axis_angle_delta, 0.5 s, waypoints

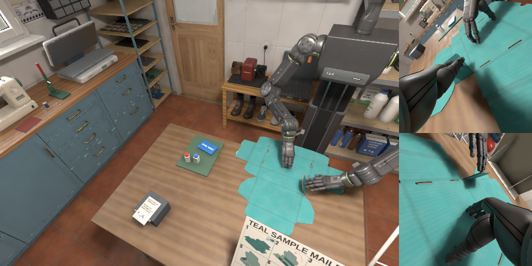R 454 -102 867, -6 -3 -100, 88 47 -7, 81, tips 13 -10 103, 18 89 104, 3 88 105, -11 90 102, -24 88 86. L 560 98 892, -1 3 -100, -23 97 3, 25, tips 47 -87 63, 23 -121 81, 3 -128 86, -15 -121 81, -33 -103 72. Base. Camera 1258 -70 1832, -55 -43 -71, -53 84 -9

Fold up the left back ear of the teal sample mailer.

right position: -0.2 -0.1 -0.8; rotation: -0.36 0.93 0.04 2.1; thumb: 0.0 0.0 0.0; index: 0.0 0.0 0.0; middle: 0.0 0.3 0.2; ring: 0.0 0.0 0.0; little: 0.0 0.0 0.0
left position: 0.2 -4.0 -2.0; rotation: 0.96 0.27 0.01 5.9; gripper: 2.5; thumb: 0.0 0.0 0.0; index: 0.0 0.1 0.1; middle: 0.1 -0.2 -0.2; ring: 0.0 0.0 0.0; little: -0.1 -0.1 -0.3
base: 0.0 0.0 0.0
